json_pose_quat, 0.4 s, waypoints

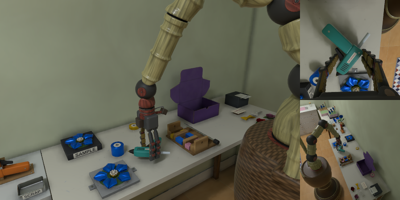R 470 288 52, -1 -1 -100, -100 5 0, 78. Base. Camera -166 703 564, 78 -52 -35, -57 -82 -3
{"arm": {"position": [0.470, 0.288, 0.052], "rotation": [0.005, 0.688, -0.726, 0.001], "gripper": 0.078}, "base": [0.000, 0.000, 0.000]}

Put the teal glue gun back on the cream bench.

{"arm": {"position": [0.460, 0.215, 0.127], "rotation": [0.007, 0.739, -0.674, -0.002], "gripper": 0.074}}
